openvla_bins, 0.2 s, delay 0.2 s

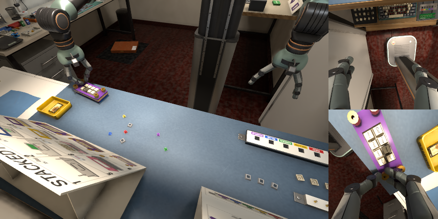R -347 -128 699, 3 67 74, -80 46 -39, 6, tips 0 -11 145, 12 11 146, -12 13 146. L 402 -83 605, 3 66 75, -87 -35 34, 126, tips 0 75 145, 12 -74 147, -12 -74 147. Base. Camera 471, -3 -67 -75

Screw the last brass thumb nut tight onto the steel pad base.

128 129 127 131 184 190 0 128 130 127 128 125 126 128 126 127 128 128 128 128 128 128 255 128 128 128 128 128 128 128 128 128 128 128 128
